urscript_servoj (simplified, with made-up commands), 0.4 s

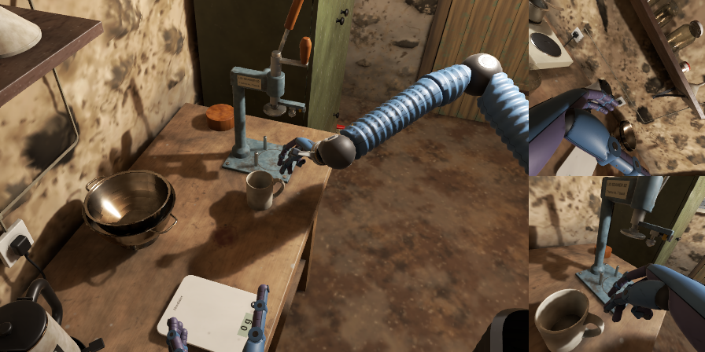R joints 129 51 -119 111 52 -84 139, 828 -339 982, 52 9 -85, 37 -92 13, 0, tips 16 38 143, 23 65 142, 5 23 119, -9 31 70. L joints 62 34 1 120 49 -83 118, 735 307 1284, 56 -82 7, -79 -52 33, 116, tips 15 27 139, 23 -111 142, 6 -111 142, -11 -111 137. Torso joints 236. Camera 567 615 1864, 23 -70 -68, -95 -32 1
right: servoj([2.2444, 0.8892, -2.0843, 1.9318, 0.9100, -1.4592, 2.4233])
right: rq_move(255)
right: set_thumb([0.016, 0.038, 0.143])
right: set_index([0.023, 0.065, 0.142])
right: set_middle([0.005, 0.023, 0.119])
right: set_ring([-0.009, 0.031, 0.070])
left: servoj([1.0780, 0.5882, 0.0137, 2.0913, 0.8636, -1.4421, 2.0671])
left: rq_move(0)
left: set_thumb([0.015, 0.027, 0.139])
left: set_index([0.023, -0.111, 0.142])
left: set_middle([0.006, -0.111, 0.142])
left: set_ring([-0.011, -0.111, 0.137])
set_torso([0.236])

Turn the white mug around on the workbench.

right: servoj([2.2634, 0.8658, -2.0996, 1.9138, 0.9562, -1.4699, 2.3783])
right: rq_move(234)
right: set_thumb([0.015, 0.026, 0.144])
right: set_index([0.024, 0.057, 0.142])
right: set_middle([0.005, 0.054, 0.141])
left: servoj([1.0788, 0.5882, 0.0136, 2.0912, 0.8637, -1.4425, 2.0673])
